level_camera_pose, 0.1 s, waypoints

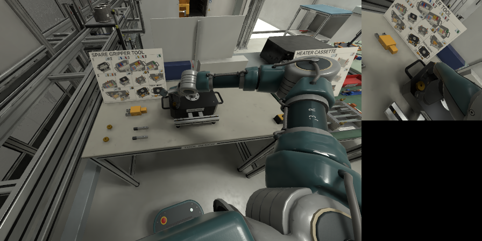R -32 465 474, -2 100 0, -47 -1 88, 16, tips 13 25 124, 16 68 126, 7 45 70, -10 42 62, -22 41 56. Base. Head -17 52. Camera 1421, 0 79 61, 100 0 0
R492616369498600500453499588016t500500500i500500500m500500500r500500500l500500500 B500500500 E500500

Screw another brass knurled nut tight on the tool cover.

R492616369499600500454499589013t487503500i512497500m500500499l501500499 B501500500
